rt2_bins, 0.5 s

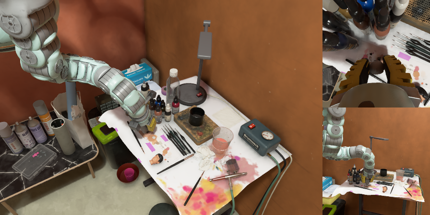R 391 215 733, -13 34 -93, 94 34 0, 30. Camera 859 -178 1406, -50 52 -69, 72 70 0

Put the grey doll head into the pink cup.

0 173 144 167 130 127 83 185
